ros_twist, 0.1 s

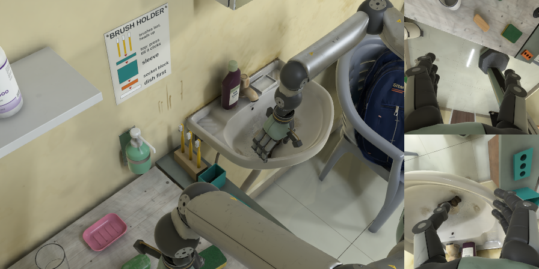R 516 -157 153, 7 -3 -100, 40 91 0, 82, tips 0 -51 145, 23 49 147, 0 49 147, -23 49 147. L 460 447 338, 0 0 -100, 0 -100 0, 126, tips 0 76 145, 23 -74 147, 0 -74 147, -23 -74 147. Base. Camera 233 755 1259, 34 -57 -75, -85 -53 1

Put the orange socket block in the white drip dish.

right_twist: {linear: {x: -0.097, y: 0.203, z: -0.042}, angular: {x: 0.02, y: 0.02, z: -0.12}}
right_gripper: {position: 0.083}
right_thumb: {thumb_x: 0.000, thumb_y: 0.000, thumb_z: 0.000}
right_index: {index_x: 0.000, index_y: 0.000, index_z: 0.000}
right_middle: {middle_x: 0.000, middle_y: 0.000, middle_z: 0.000}
right_ring: {ring_x: 0.000, ring_y: 0.000, ring_z: 0.000}
left_twist: {linear: {x: 0.000, y: 0.000, z: 0.000}, angular: {x: 0.00, y: 0.00, z: 0.00}}
left_gripper: {position: 0.126}
left_thumb: {thumb_x: 0.000, thumb_y: 0.000, thumb_z: 0.000}
left_index: {index_x: 0.000, index_y: 0.000, index_z: 0.000}
left_middle: {middle_x: 0.000, middle_y: 0.000, middle_z: 0.000}
left_ring: {ring_x: 0.000, ring_y: 0.000, ring_z: 0.000}
cmd_vel: {linear: {x: 0.000, y: 0.000}, angular: {z: 0.00}}
